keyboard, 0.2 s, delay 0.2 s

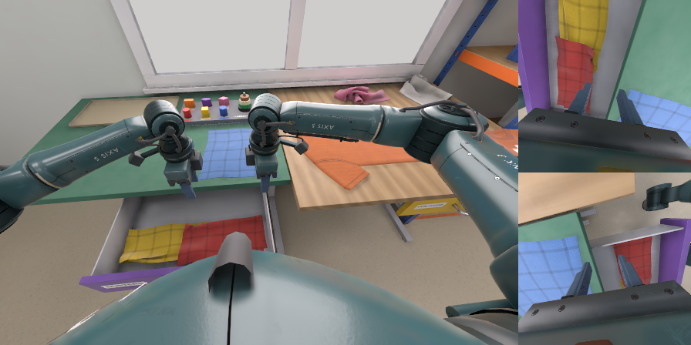R 12 420 342, -1 100 0, 11 0 -99, 49. L -183 422 322, 0 100 0, -10 0 100, 47. Base. Head -6 49. Camera 1245, 0 75 66, 100 0 0

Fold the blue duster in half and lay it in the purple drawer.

R> d6 r7 w33 L> d6 r7 w34 z3
